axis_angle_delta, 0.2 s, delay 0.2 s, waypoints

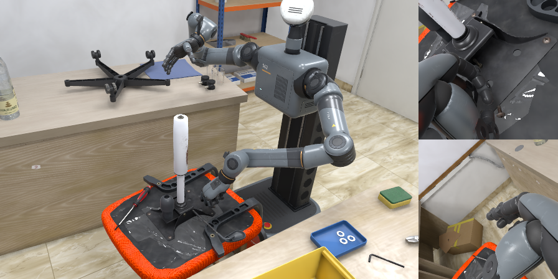R 513 -141 1109, 48 77 -42, 74 -62 -27, 96, tips 17 -13 122, 29 106 124, 6 107 125, -18 107 121. L 535 188 651, -21 -6 -98, -96 18 19, 0, tips 17 -34 107, 25 -55 109, 6 -44 73, -13 -40 65. Camera 1092 1025 1584, -45 -71 -54, -86 52 3

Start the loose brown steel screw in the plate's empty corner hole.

right position: 0.0 0.0 0.0
left position: 1.7 2.0 -0.9; rotation: -0.02 -0.01 1.00 9.3; gripper: 0.0; thumb: 0.0 -0.5 0.0; index: -0.1 0.4 0.0; middle: 0.0 0.0 0.2; ring: 0.0 0.0 0.2
